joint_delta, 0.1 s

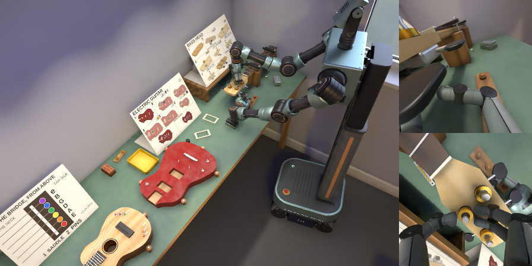R joints 44 -14 66 -11 -110 -122, 614 -123 145, 0 0 -100, -61 79 0, 26, tips 0 -22 130, 12 20 131, -12 21 131. L joints 33 -12 33 71 -78 -44, 528 -116 53, -5 -98 -21, -92 13 -37, 55, tips 0 -28 107, 12 -99 132, -12 -100 131. Torso joints 755. Base. Camera 140 1462 1497, 29 -60 -74, -93 -37 -6

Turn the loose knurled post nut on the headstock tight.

R498498503495501492501t500500500i500500500m500500500 L495500510499500495502t500500500i500494494m500500500 B500500500
